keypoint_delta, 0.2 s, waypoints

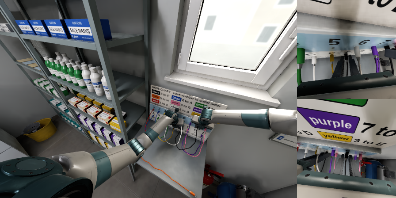R 391 664 484, 20 91 37, 87 0 -49, 18. L 288 755 545, 50 84 20, 81 -38 -45, 18. Base. Camera 1670, 0 62 79, 100 0 0

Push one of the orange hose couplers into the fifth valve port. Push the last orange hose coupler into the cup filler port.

R500500500493501505509501496 L500500500508497496493504504 B500500500
